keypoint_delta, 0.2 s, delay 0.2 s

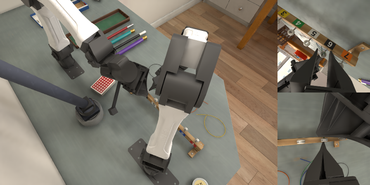R 48 568 350, -54 84 -4, -68 -41 61, 0. L 17 572 333, 71 69 16, -58 43 69, 28. Camera 647, 0 86 51, 100 0 0

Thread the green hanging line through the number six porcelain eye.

R500500500500500500500500500 L500500500516488481484512519
